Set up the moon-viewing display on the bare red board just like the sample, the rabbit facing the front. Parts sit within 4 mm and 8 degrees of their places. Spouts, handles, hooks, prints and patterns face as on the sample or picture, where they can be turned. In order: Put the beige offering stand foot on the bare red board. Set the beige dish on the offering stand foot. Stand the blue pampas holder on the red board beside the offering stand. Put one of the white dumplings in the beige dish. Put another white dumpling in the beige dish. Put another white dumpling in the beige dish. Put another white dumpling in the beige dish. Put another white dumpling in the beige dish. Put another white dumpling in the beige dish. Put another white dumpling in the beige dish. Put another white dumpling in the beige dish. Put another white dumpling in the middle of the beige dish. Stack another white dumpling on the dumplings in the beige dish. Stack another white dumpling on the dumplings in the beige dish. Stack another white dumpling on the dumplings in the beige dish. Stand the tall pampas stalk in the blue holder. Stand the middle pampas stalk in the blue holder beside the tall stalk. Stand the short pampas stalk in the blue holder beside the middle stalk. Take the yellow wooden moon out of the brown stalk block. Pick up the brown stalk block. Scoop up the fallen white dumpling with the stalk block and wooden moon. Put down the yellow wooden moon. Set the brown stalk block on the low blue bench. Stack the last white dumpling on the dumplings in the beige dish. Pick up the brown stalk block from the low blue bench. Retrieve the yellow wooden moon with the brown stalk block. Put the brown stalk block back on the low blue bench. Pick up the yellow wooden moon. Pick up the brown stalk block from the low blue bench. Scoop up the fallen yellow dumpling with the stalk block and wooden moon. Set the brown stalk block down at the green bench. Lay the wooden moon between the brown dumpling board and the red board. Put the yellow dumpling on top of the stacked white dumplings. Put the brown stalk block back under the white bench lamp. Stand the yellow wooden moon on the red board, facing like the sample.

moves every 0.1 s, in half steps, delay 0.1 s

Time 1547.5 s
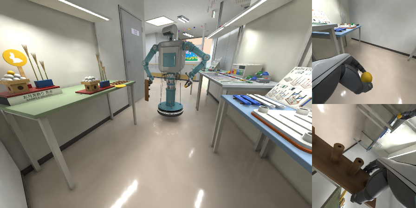C522 R465583676429509430570501429075t516503625i522592626m505592625e453515752 L604587633436575483468495595018t515476624i515430625m506455563e673497669

R482434456500510500500
R480422447500512500500
R480418445498512500500
R480418445498512500500
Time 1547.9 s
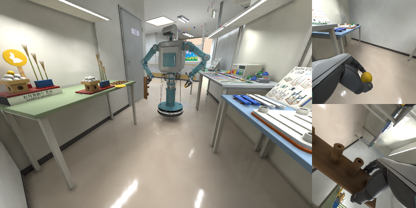C522 R461571668424510435565501424075t516503625i522592626m505592625e448509752 L604587633436575483468495595018t515476624i515430625m506455563e674497669

R480418445500512500500
R479418443500512500500
R480418445498512500500e482486478
R480418445498512500500e483488472
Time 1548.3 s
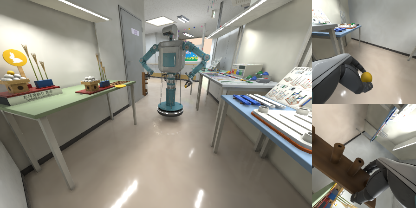C522 R456554656419510442558501419075t516503625i522592626m505592625e444506750 L604587633436575483468495595018t515476624i515430625m506455563e674497669

R478418445498512500500e486492471
R478418445500512500500e488494467
R478418445500512500500
R479418443498512500500
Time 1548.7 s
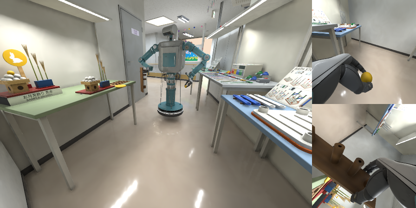C522 R452537645414510450550500414075t516503625i522592626m505592625e441504744 L604587633436575483468495595018t515476624i515430625m506455563e674498669

R481420443498512500500
R480418445500514500500
R480418445500514500500t500523499m499491500
R476418448500514500500e495488436
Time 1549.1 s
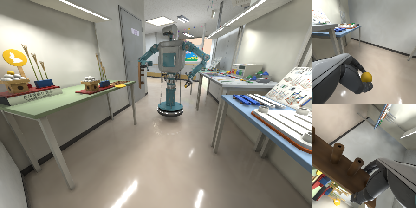C522 R447519633410510458542500409075t516503625i522592626m505592625e440504734 L604587633436575483468495595018t515476624i515430625m506455563e674497669

R469418451498514500500
R457422461498516500500
R453430470500518500500
R459446482500514500500
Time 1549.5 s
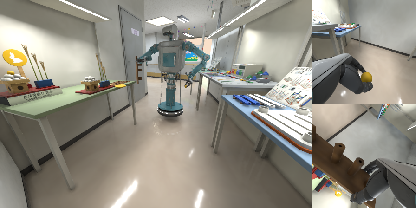C522 R440503623406511469531499405075t517503625i521592626m504592626e439501721 L604587633436575483468495595018t515476624i515430625m506455563e674497669

R474464489500510500500
R487484495
hold
hold
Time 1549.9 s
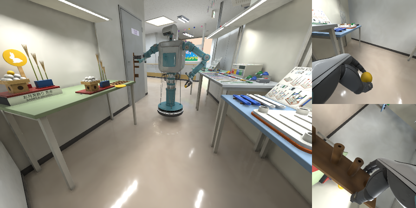C522 R434495621403511476524500403075t517503625i521592626m504592626e439499716 L604587633436575483468495595018t515476624i515430625m506455563e674497669

hold
L495500497500504500500
L485498495500508500500
R500498500t498523499i500486500 L471496490498516502500
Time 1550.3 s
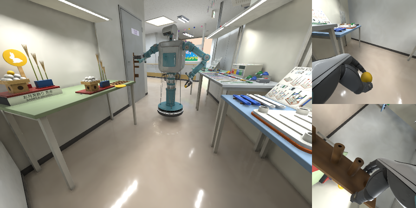C522 R434495621403511476524499403075t517503625i521592626m504592626e439499716 L604587633436575484469495595018t515476624i515430625m506455563e673497669

L458494485498522502500
L449492482498528502500
L443488480498532502500
L443484480496536501500
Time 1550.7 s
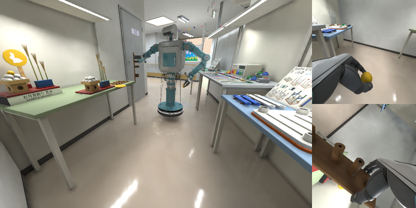C522 R434495621403511476524500403075t516503625i522592626m504592626e439499716 L595586630433574492484496599018t515476624i515430625m506455563e672499666

L446482483494536501500
L448482483492536500500
L450480486492536500500
L454478487492536500500
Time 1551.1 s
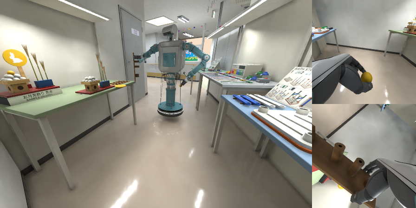C522 R434495621403511476524499403075t516503625i522592626m504592626e439499716 L584583627433574507510500599018t515476624i515430625m506455563e670500660

L456476487490536500500
L459474490488536500500
L461472492488536500500
L463472493488536500500
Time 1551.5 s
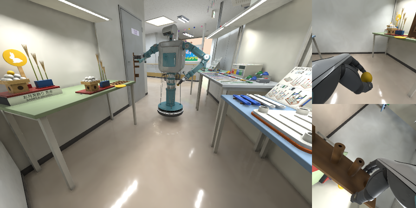C522 R434495621403511476524499403075t516503625i522592626m504592626e439499716 L574578625437575518536507593018t515476624i515430625m506455563e667499654

L467474491488536500500
L471472492488536500500
L473470494486536499500
L475470495486536499500
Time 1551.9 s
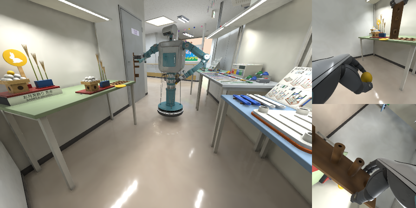C522 R434495621403511476524499403075t516503625i522592626m504592626e439499716 L568573624443578528559515579018t515476624i515430625m506455563e665499649

L477470493485534501500
L481470494484534501500
L485470495484536499500
L487468495484536499500
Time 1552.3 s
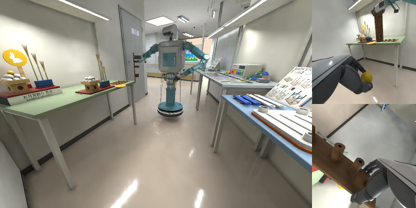C522 R434495621403511476524499403075t516503625i522592626m504592626e439499716 L563567623452581532577522559018t515476624i515430625m506455563e663500648

L491470496484536499500
L495468495484534499500
L497468493484534499500
L499470494482536498500
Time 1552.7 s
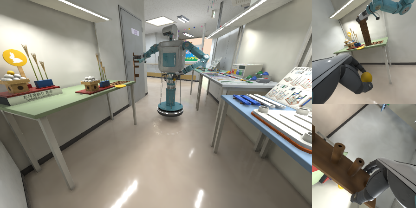C522 R434495621403511476524499403075t516503625i522592626m504592626e439499716 L561560622461586533590527534018t515476624i515430625m506455563e660500644

L501470494482536498500
L505468493482534498500
L508468491482534496500
L510468492484536497500e489484473
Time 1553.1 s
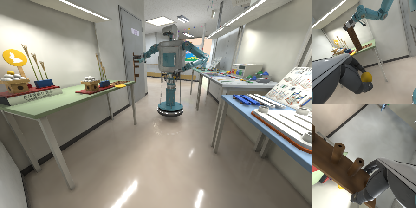C522 R434495621403511476524499403075t516503625i522592626m504592626e439499716 L562554620471591530596528506018t515476624i515430625m506455563e658498639

L512468492484536497500
L514468491482534496500
L516468489482534496500
L519466487484534497500
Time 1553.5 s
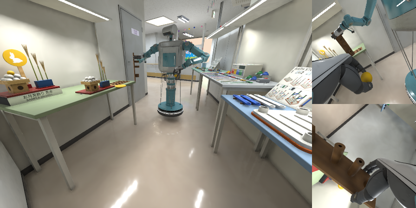C522 R434495620403511476524500403075t516503625i522592626m504592626e439499716 L565547618481595525594525478018t515476624i515430625m506455563e656495634

L519466487484534497500
L521466488484534497500
L523464486485534495500
L526462485485534495500
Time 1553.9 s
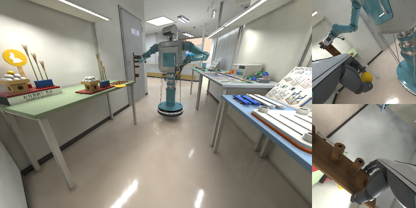C522 R434495621403511476524499403075t516503625i522592626m504592626e439499716 L569540615488598517586519453018t515476624i515430625m506455563e654492630

L526462485485534495500
L528462483487534495500
L530462484487532493500
Ri499485500m501490499 L527464485487530493500
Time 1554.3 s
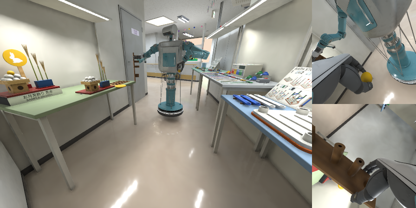C522 R434495621403511476524499403075t516503625i522592626m504592626e439499716 L575532611495600508572509431018t515476624i515430625m506455563e651488626

L525470487489526494500
L518478491493518496500
L511486494496510497500
hold
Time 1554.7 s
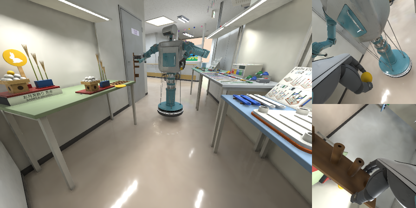C522 R434495621403511476524499403075t516502625i522591626m505592625e439499716 L580526608499600501558501419018t515476624i515430625m506455563e650485624

hold
L500500500
hold
hold
B505501495
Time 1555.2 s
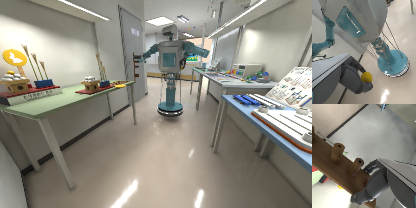C522 R434495621403511476524499403075t516502625i522591626m505592625e439499716 L581525608500600500557500418018t515476624i515430625m506455563e650485624

B514503486
B524506475
B533509465
B542511457
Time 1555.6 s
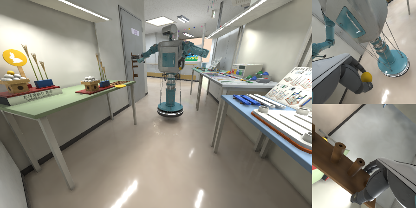C522 R427494620402511481519499402075t516502625i522591626m505592625e438499716 L573525600500600500552500415018t515476624i515430625m506455563e645485615

B549512450
B555513444
L498500500 B560513438
B564514435
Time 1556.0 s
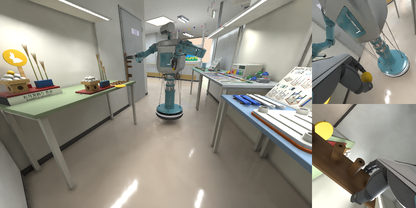C522 R407494621401511497503499400075t516502625i522591626m505592625e433499714 L549525577500600500538500408018t515476624i515430625m506455563e623485582

B565514433
B565514433
B564514434
B561514437
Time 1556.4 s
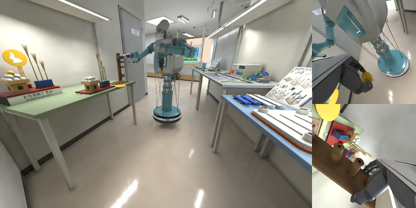C522 R382495626402511518482499402075t516502625i522591626m505592625e427499712 L511525554500600500518500402018t515476624i515430625m506455563e586485545

B557513442
B551512448
B544510454
B536509462
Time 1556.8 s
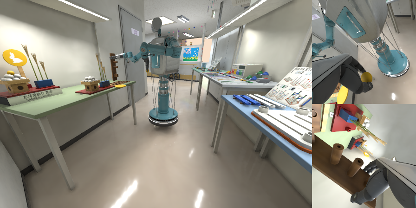C522 R362495634407511534465500406075t516502625i522591626m505592625e421499711 L477525541500600500501500400018t515476624i515430625m506455563e547485518

B527507472
B517505482
B507502492
B505502496
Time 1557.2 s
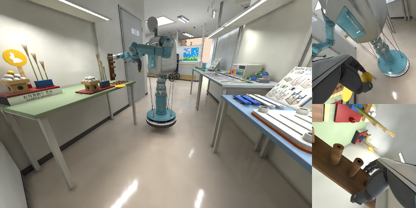C522 R353495639410511542458500409075t516502625i522591626m505592625e417499711 L461525538500600500493500400018t515476624i515430625m506455563e526485508

B511506495
B521512489
Lt500490498 B532518484
B541522479
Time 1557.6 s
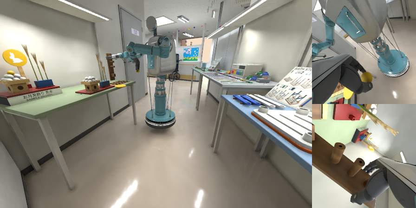C522 R350494638411511544456499410075t516502625i522591626m505592625e416499709 L455525534500600500491500400018t515476624i515430625m506455563e520485503

B547525476
B552527473
B556529471
B558530470
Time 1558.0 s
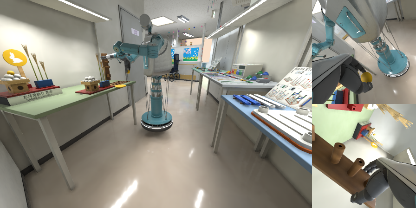C522 R336494631414511550449499414075t516502625i522591626m505592625e408499698 L433525519500600500483500401018t515476624i515430625m506455563e497485485

B558530470
B556530471
B553528473
B548525475
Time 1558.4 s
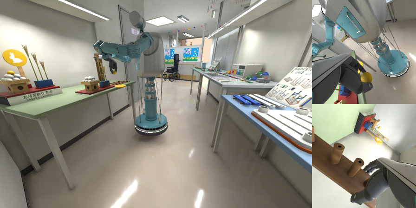C522 R319495624419511558442500419075t516502625i522591626m505592625e396499684 L405525504500600500474500403018t515476624i515430625m506455563e465485464

B541522478
B533518482
B525513487
Rt500524499m499491500 B516508492
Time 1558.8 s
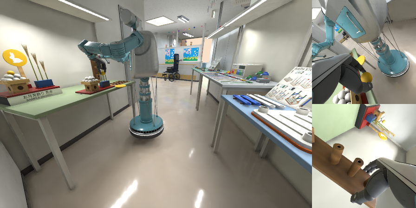C522 R307495621423511563437500423075t516502625i522591626m505592625e387499675 L385525496500600500468500405018t515476624i515430625m506455563e441485451

B506504497
hold
hold
hold
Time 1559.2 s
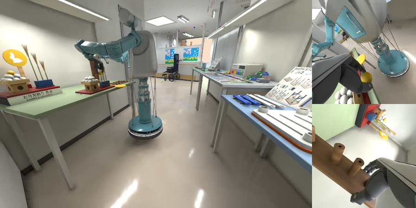C522 R305494621424511564436499423075t516502625i521591626m504592626e385499673 L382525495500600500467500405018t515476624i515430625m506455563e436485449

hold
hold
hold
hold
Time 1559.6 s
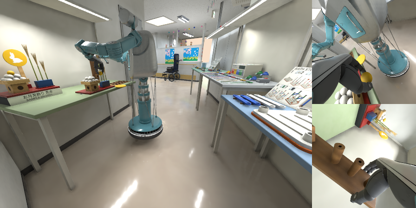C522 R305495621424511564436499423075t516502625i521591626m504592626e385499673 L382525495500600500468500405018t515476624i515430625m506455563e436485449

hold
R495502507500502500500 L490500508
R489506514500504500500 L476498518
R484510521498506498500 L453498533
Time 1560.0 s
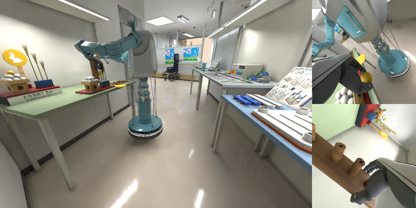C522 R304495621424511564435499424075t516502625i521591626m504592626e385499674 L381525496500600500467500405018t515476624i515430625m506455563e435485449

R481512523498506498500 L436498544
R481512523498506500500 L426496553
R484512521500506500500 L422496554
R484510521500506498500 L422496556
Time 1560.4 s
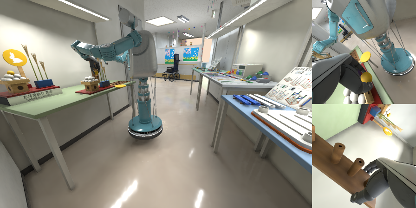C522 R301498626427512568432499427075t516502625i521592626m504592626e386499674 L367524505501600500467500405018t515476624i515430625m506455563e422488457

R484512521498506498500 L422496556500502502500
R486516518498506500500 L422496556
R492520511 L424496554
R497518504 L433504548
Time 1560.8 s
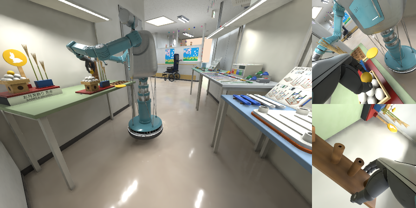C522 R297501630430513571429500430075t516502625i521591626m504592626e386499674 L350523517501600500466500406018t515476624i515430625m506455563e405487471

R500514500 L448514536
L469522522
L486526507
L496518501
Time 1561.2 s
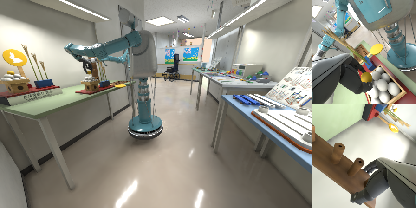C522 R297504631430513571429500430075t516502625i521591626m504592626e387500674 L341527524501600500466500406018t514476624i515430625m506455563e396484483

hold
hold
hold
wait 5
L502508500
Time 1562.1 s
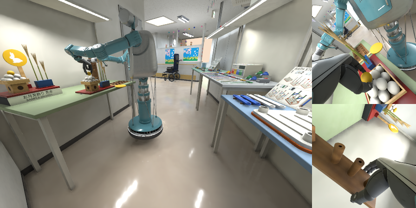C522 R297504631430513571429499430075t516502625i521591626m504592626e387500674 L340528524500600500467500406018t514476624i515430625m506455563e396485484

L502518500
L502524500
L500522500
Rt498524499m501491499 L500516500
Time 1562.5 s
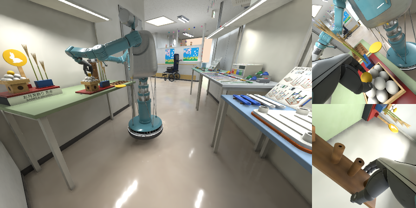C522 R297504631430513571429499430075t516502625i521591626m504592626e387500674 L341532524500600500467500406018t514476624i515430625m506455563e396486484

L500510500t502490498
hold
hold
hold
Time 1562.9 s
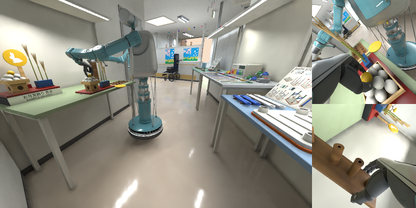C522 R297504631430513571429499430075t515502625i522591626m505592625e387500674 L341534524500600500467500406018t515476624i515430625m506455563e397487485

Lt500495499i500505499
Lt499500500i500501500
Lt500501500i500499500
Lt500501500i500498500
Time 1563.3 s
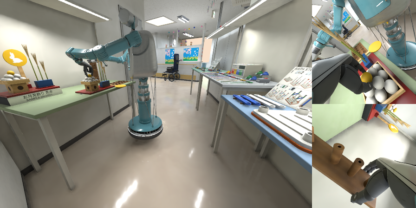C522 R297504631430513571429499430075t515502625i522591626m505592625e387500674 L341534524500600500467500406020t515477624i515429625m506455563e397487485

Lt500502500i500498500
Rt500524499m499491499 Lt500503500i500497500
Lt500503500
hold
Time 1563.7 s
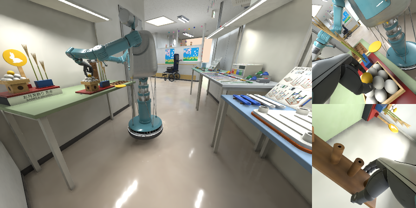C522 R297504631430513571429499430075t515502625i522591626m505592625e387500674 L341534524500600500467500406024t515480624i515426625m506455563e397487485

Lt500502500i500499500m500501505
Lm500501506
Lm500500506
Lm500500506
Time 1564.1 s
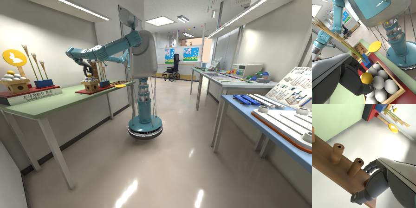C522 R297504631430513571429499430075t515502625i521591626m504592625e387500674 L341534524500600500467500406026t515482624i515425625m506456568e397487484

Lm500501505
Lm500501504
L500496500
L500492500
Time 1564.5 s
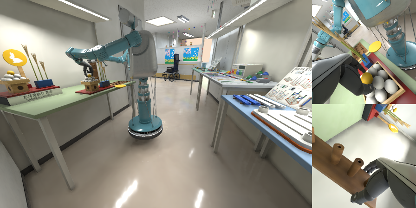C522 R297504631430513571429499430075t515502625i521591626m504592625e387500674 L341534524500600500467500406026t515482624i515425625m506457574e397487484

L500482500
L500474500
R502498500 L500464500
L502458500e496478489
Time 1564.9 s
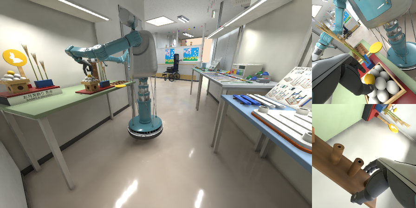C522 R297504631430513571429499430075t515502625i521591626m504592625e387500674 L341530524500600500467500406026t515482624i515425625m506457574e396486484

L502460500
L500468498
L500480500
hold
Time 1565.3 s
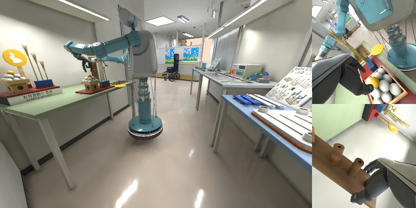C522 R297504631430513571429499430075t515502625i521591626m504592625e387500674 L341522524500600500467500406026t515482624i515425625m506457574e396482482

hold
hold
R493500505497506495500 L510500492
R485502511495512493500 L524500484
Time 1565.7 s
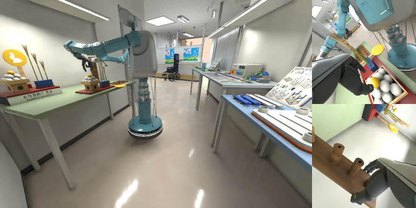C522 R297504631431513571428500430075t515502625i521591626m504592625e387500674 L341521524500600500467500406026t515482624i515425625m506457574e395482482

R480500518491516492500 L543500470
R476500526488518489500 L557500458
R475500534484522489500t501524499 L566500454
R473502542482524486500 L569500453
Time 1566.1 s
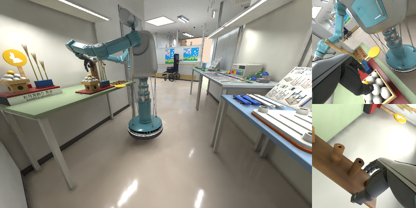C522 R293504636441523577420500439075t515502625i521591626m504592625e384500670 L351521517500600500467500406026t515482624i515425625m506457574e402485473

R478504547482524488500 L569500453
R482506549480524488500e487486495 L569498453
R487508553480524490500 L569498453
R491510553480524490500 L567500450
